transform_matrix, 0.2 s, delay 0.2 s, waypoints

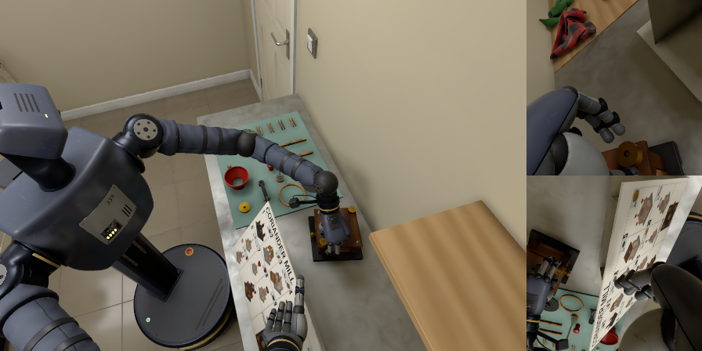R 623 7 375, -24 94 -24, 1 -24 -97, 96, tips 15 -12 123, 21 106 124, 4 106 125, -13 107 122, -28 104 102. L 640 252 111, 0 1 -100, -65 76 1, 35, tips 18 -19 125, 24 -70 126, 6 -69 125, -10 -40 66, -22 -39 59. Base. Camera 660 -136 1019, -29 50 -82, 91 41 -7
right matrix: 0.970 0.007 -0.243 0.623 0.237 -0.245 0.940 0.007 -0.053 -0.970 -0.239 0.375; gripper: 0.096; thumb: 0.015 -0.012 0.123; index: 0.021 0.106 0.124; middle: 0.004 0.106 0.125; ring: -0.013 0.107 0.122; little: -0.028 0.104 0.102
left matrix: -0.759 -0.651 -0.004 0.640 -0.651 0.759 0.006 0.252 0.000 0.007 -1.000 0.111; gripper: 0.035; thumb: 0.018 -0.019 0.125; index: 0.024 -0.070 0.126; middle: 0.006 -0.069 0.125; ring: -0.010 -0.040 0.066; little: -0.022 -0.039 0.059
base: 0.000 0.000 0.000

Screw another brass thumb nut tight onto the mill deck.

right matrix: 0.967 0.011 -0.253 0.623 0.247 -0.247 0.937 0.008 -0.052 -0.969 -0.242 0.374
left matrix: -0.760 -0.650 -0.004 0.609 -0.650 0.760 -0.003 0.251 0.005 0.000 -1.000 0.111; gripper: 0.030; thumb: 0.014 -0.025 0.124; index: 0.024 -0.070 0.125; little: -0.021 -0.038 0.059
